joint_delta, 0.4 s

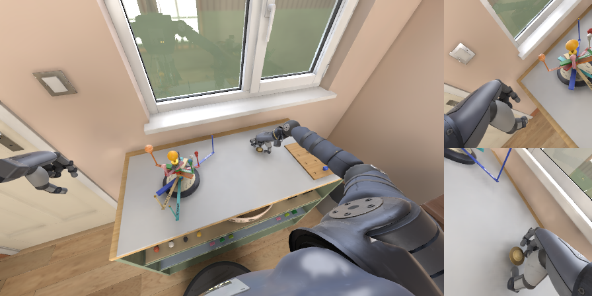R joints 21 59 -22 75 86 -53 -41, 543 -470 22, 1 1 -100, 87 49 2, 31, tips 16 15 107, 16 79 107, 7 44 74, -10 40 66, -21 39 59. L joints 53 60 -34 122 67 -84 28, 501 252 270, 2 -1 -100, -94 33 -2, 20, tips 15 -22 125, 15 -72 126, 6 -43 74, -10 -40 66, -21 -39 60. Torso joints 711. Base. Head -26 46. Camera 123 -35 624, 63 -30 -72, -43 -90 0

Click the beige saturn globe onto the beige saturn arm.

R500500500500499500500493t501505499i501495500m500500500r500500500l500500500 L500500500500500500500501t500501500i500500500m500500500r500500500l500500500 E499500
